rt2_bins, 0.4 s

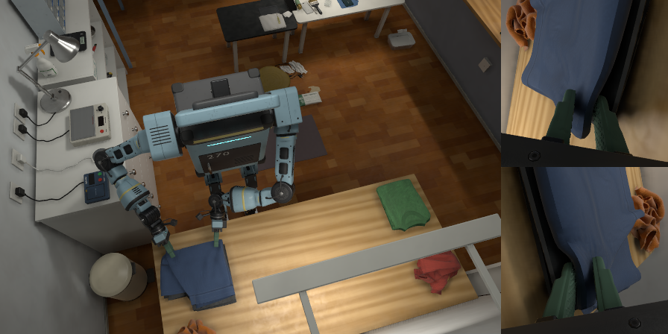R 367 -351 845, 78 27 -56, 58 0 81, 20. L 365 -148 841, 79 -25 -56, -58 0 -81, 22. Base. Camera 763 -71 2414, -43 10 -90, 24 97 -1

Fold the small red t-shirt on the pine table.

0 113 126 128 128 128 128 196 114 129 128 128 128 126 198 128 128 128
